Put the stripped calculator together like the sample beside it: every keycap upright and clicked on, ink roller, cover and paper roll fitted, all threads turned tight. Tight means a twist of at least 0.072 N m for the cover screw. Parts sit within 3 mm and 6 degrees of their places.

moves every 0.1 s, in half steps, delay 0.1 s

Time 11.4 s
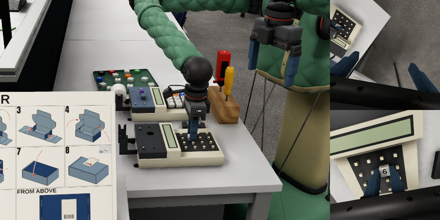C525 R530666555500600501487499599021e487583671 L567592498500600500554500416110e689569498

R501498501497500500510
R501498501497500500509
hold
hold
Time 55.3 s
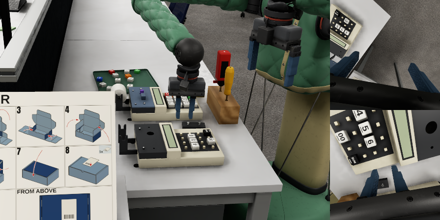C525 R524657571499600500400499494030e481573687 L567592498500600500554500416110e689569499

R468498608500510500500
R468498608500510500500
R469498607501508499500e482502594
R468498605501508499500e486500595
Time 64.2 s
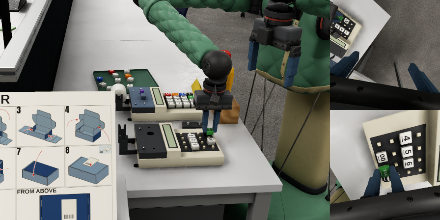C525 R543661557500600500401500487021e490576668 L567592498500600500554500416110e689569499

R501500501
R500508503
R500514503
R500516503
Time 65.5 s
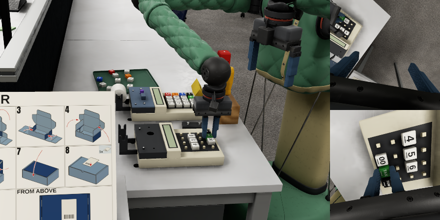C525 R543667557500600500401500487021e490579667 L567592498500600500554500416110e689569499

R501498501500500500509
hold
hold
R500492503
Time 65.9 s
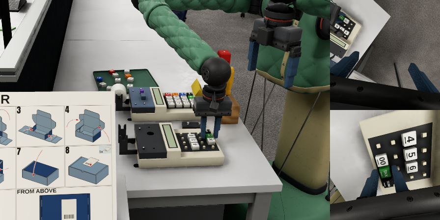C525 R544667557500600501401500487030e490579667 L567592497500600500554500416110e689569499

R497472511
R490452524
R475454554499502499500
R462466583
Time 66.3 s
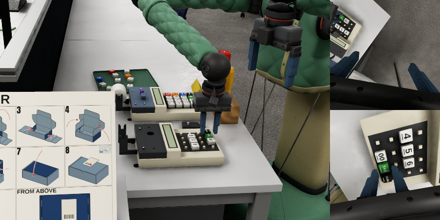C525 R543662559500600500401500487030e489576669 L567592497500600500554500416110e689569499

R454480597500504500500e463488584
R455488598e466490587
R454494600500504500500e469496590
R454496600
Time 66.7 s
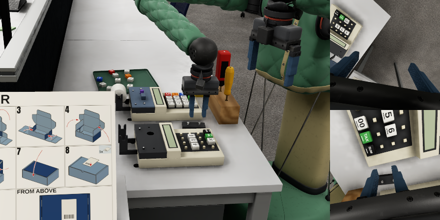C525 R534657578500600500401500489030e481572689 L567592498500600500554500416110e689569499

R452498601
R454498603503504500500
R454498600
R454498600500504500500e487504599
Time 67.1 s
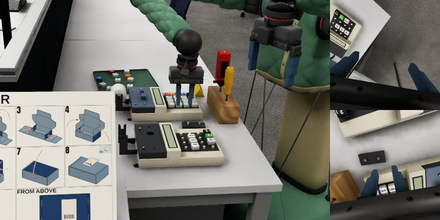C525 R524657599500600500400500491030e475571711 L567592498500600500554500416110e689569499

R454498600e493502599
R454498600500502500500e496504605
R452498601500504500500e500508609
R454498600e506508603
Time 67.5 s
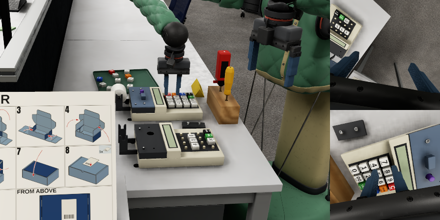C525 R514657620500600499400500493030e473571736 L567592498500600500554500416110e689569499

R454498600503504500500
R455498598
R452496601
R452496601500502500500e526510608
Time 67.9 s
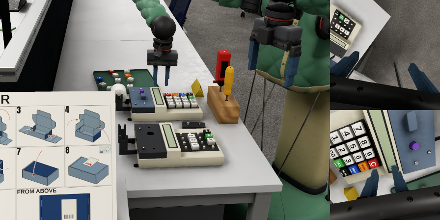C525 R504657641500600500400500496030e475572761 L567592498500600500554500416110e689569499

R452498601500504500500e530508604
R454498600500504500500e534514600
R455498598500504500500e538518596
R452500601e544516598
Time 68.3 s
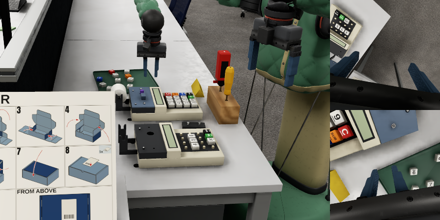C525 R494657662500600499400500498030e483574785 L567592498500600500554500416110e689569499

R452498601501502501500
R452498601501504501500
R452498601
R454500600500504500500
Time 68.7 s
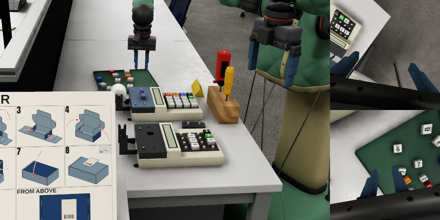C525 R484657683500600500400500500030e494578807 L567592498500600500554500416110e689569499

R456504597e552518567
R455512598501504499500e551518563
R458524590e545518552
R464540577501502501500
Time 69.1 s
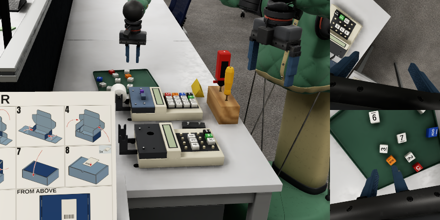C525 R474659705501600499400501503030e507584825 L567592498500600500554500416110e689569499

R477546550
R490542524501502501500
R497522509
hold
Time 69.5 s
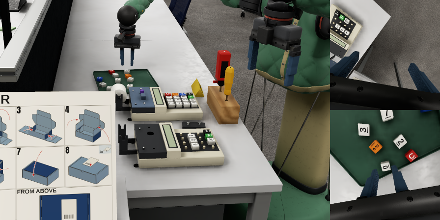C525 R468668716500600500400500504030e513587831 L566592498500600500554500416110e689569499

hold
hold
hold
R501498499
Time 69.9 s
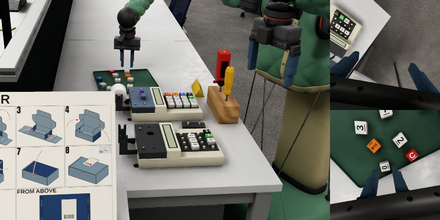C525 R468669717500600500400500504030e514587832 L566592498500600500554500416110e689569499

hold
R501498499
hold
hold
hold
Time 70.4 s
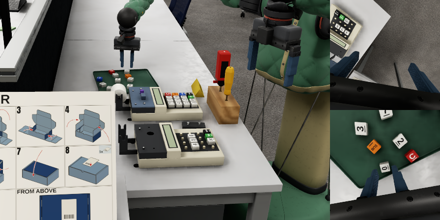C525 R468669716500600500400500504030e513587831 L566592498500600500554500416110e689569499

R501510501
R501524501
R501524501
R501518501
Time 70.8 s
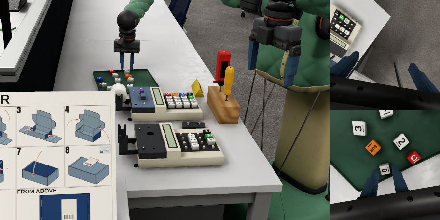C525 R468672716500600500400500504030e513588831 L566592498500600500554500416110e689569499

R503508500
R503502500500500500470
hold
hold
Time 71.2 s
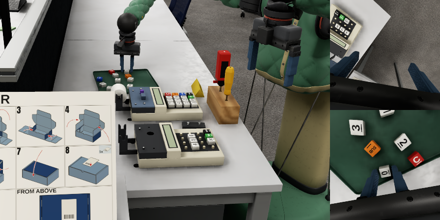C525 R468675716500600500400500504030e512588830 L566592498500600500554500416110e689569499

hold
R501492501
R503468500499498501500
R504442496499490501500
